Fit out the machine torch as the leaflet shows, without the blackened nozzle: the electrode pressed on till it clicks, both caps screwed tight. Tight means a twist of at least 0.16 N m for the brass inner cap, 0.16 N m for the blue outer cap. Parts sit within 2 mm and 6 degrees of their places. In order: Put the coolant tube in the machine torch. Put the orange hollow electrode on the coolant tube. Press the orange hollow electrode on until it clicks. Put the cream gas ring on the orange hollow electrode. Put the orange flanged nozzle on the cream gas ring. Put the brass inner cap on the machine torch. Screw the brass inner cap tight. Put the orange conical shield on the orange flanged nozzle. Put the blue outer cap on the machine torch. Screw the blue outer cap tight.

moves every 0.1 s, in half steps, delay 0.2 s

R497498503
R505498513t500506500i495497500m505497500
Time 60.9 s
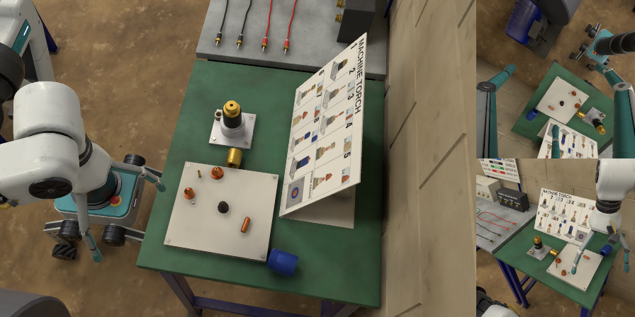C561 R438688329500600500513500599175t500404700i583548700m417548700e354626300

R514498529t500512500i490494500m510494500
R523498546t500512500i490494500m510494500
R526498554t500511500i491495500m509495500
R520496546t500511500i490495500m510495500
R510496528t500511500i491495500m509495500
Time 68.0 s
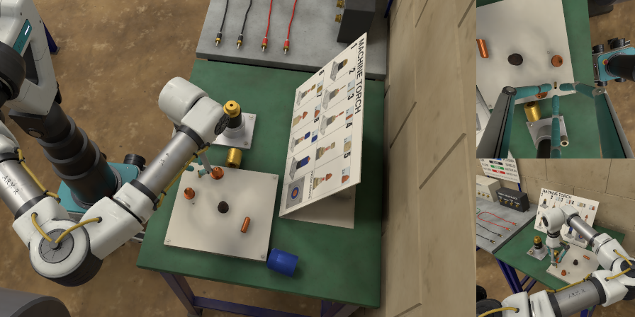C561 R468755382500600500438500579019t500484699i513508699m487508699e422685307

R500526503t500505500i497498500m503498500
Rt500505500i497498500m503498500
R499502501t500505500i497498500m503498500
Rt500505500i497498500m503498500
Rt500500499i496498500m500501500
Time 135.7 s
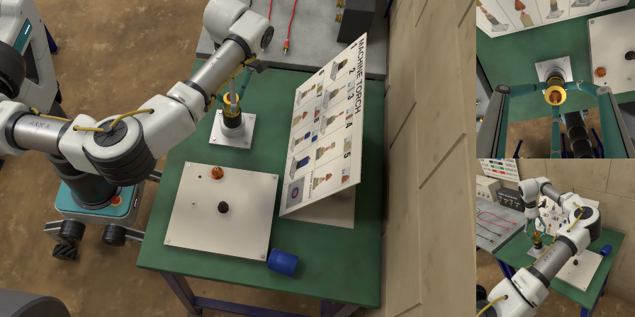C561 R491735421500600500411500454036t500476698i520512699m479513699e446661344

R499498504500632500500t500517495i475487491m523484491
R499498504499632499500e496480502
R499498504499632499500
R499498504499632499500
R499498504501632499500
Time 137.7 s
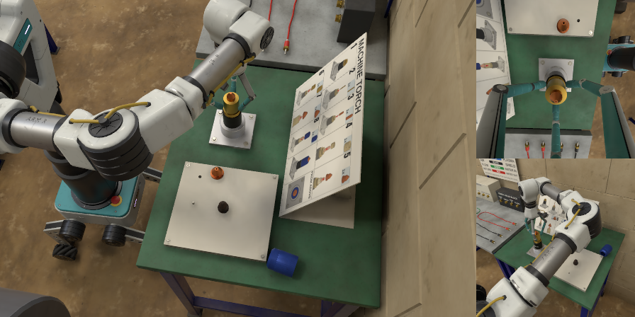C561 R491735422500600500411500545048t500470699i526516700m474516699e446658345

R499498501500364500500
R497498503500364500500
R499500501500364500500t500499501
R499498501500364500500
R499498501500364500500
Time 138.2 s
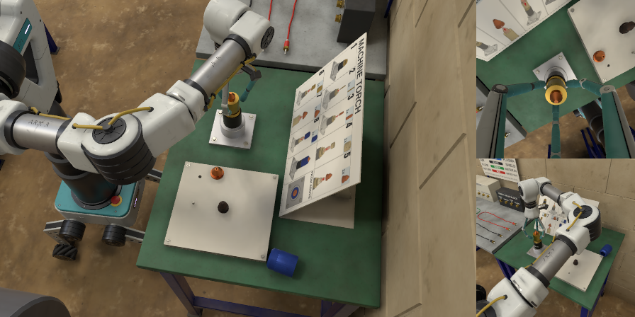C561 R491735422499600500413500450049t500469699i527516700m474516699e447661344

R497498503500364500500
R497498503500366500500e501510499
R497498503500366500500
R497498503501364499500
R497498503501364499500
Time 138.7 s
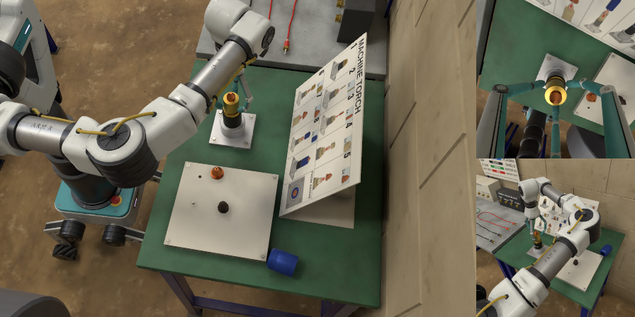C561 R491735422499600500493500400049t500469700i527516700m474516699e447664344

R499498501500364500500
R499498501500364500500
R499498501500364500500
R497498503500364500500
R499498501499364499500e501506501
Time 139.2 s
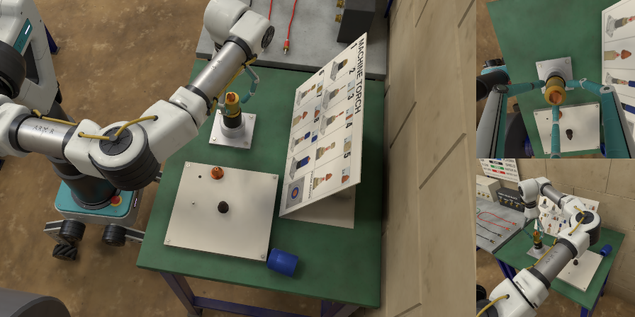C561 R491735422500600500579501439049t500469700i527516700m474516699e447667344

R497498503499372499500t500506500i496497500m504497500
R497498503500384500500
R497498503500412500500t500506500i496497500
R499498501500448500500t500501499i496498500m500500501
Ri496498500m500501500
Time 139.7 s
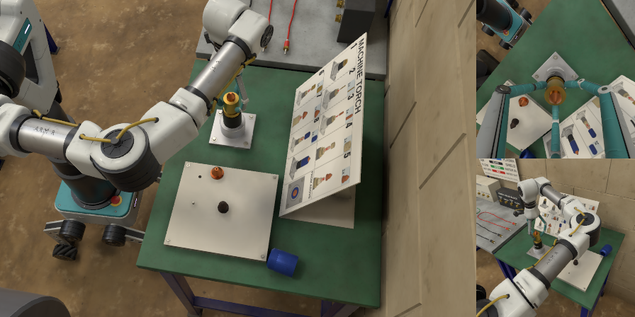C561 R491735422500600500599500517041t500474700i523513699m476513699e448668344

Ri499500500
Rt500508499i494496498m508496498
Rt500511497i490493496m512493496
Rt500512497i487491495m514492496
Rt500514496i485490494m515491495
R499496501500516500500t500514496i484489494m516490495
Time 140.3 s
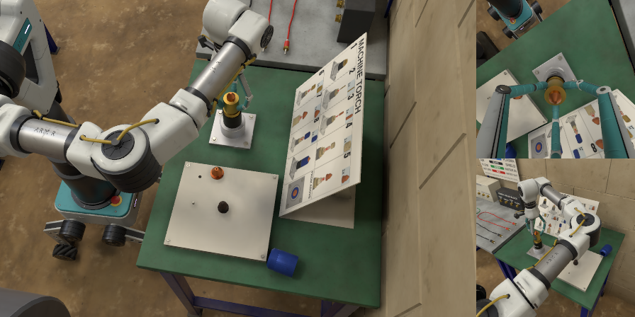C561 R491735422500600500595500532037t500475699i520512699m478513699e448669344

R499496501500546500500
R499498501500582500500
R499498501500612500500i483491495m515489495
R499498501500628500500e500490503
R499498501500636500500
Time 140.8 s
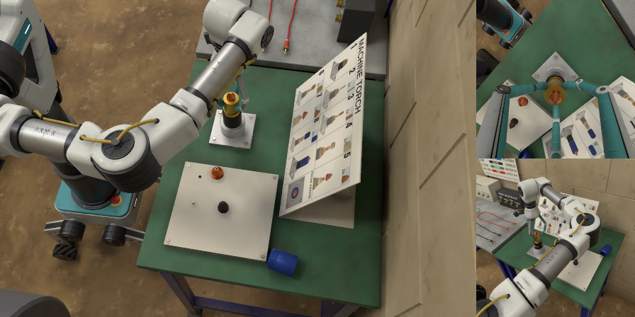C561 R491735422500600500600500494036t500475699i521511699m479514699e448668344

R499498501500638500500
R499498501500640500500m514488495
R497498503500640500500
R497498503500640500500e499486501
R497496503500640500500
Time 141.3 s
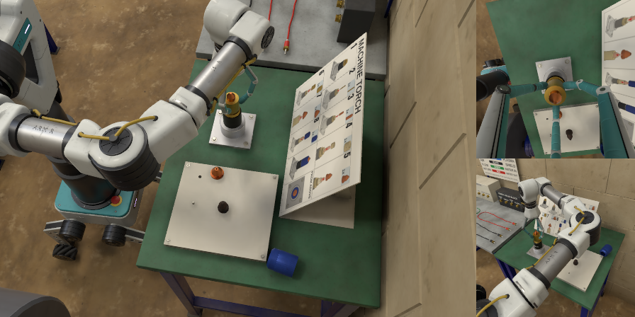C561 R491735422500600500558500418036t500475699i520511699m479513699e447666344

R497496503500640500500
R497498503500640500500
R497498503500640500500
R497498503500640500500t500514496i482489493m516486494
R497498503500640500500t500516496i480487492m518485493
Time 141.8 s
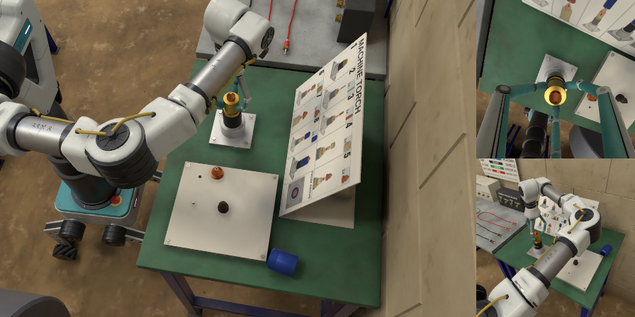C561 R491736421500600500452500412036t500476699i520512699m479513699e447663344

R499498504500634500500t500518495i477486491m521484492e497482503
R499498504500620500500t500519494i476486490m522483491
R499496504500604500500i476486491
R499498504500588500500t500519495
R499496504500576500500
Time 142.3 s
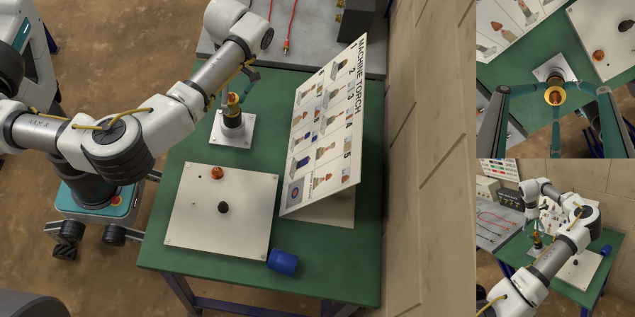C561 R491736421500600500402500478036t500476699i520512699m479513699e446660344

R499496504499570499500
R499496504499568499500
R499496504499570499500m520482491
R499496504500570500500
R500496503500570500500i474489491m518480492
